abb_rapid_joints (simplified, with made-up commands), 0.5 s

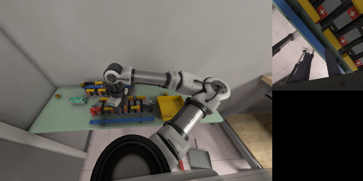R joints 62 97 -75 140 -64 96 18, 501 47 103, -16 1 -99, 87 -48 -15, 30. Torso joints 603. Base. Head -6 48. Camera 248 -8 542, 66 -7 -75, -11 -99 0
MoveAbsJ [62.3,96.9,-74.7,139.8,-64.5,95.7,18.4], v10, fine, tool0;
g_MoveTo 30.1;
Set_torso [603.1];
Set_base [0.0,0.0,0.0];
Set_head [-6.2,48.4];

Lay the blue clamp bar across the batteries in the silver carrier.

MoveAbsJ [61.6,94.9,-75.8,139.8,-61.7,97.5,-6.1], v40, fine, tool0;
Set_base [0.1,0.0,0.0];
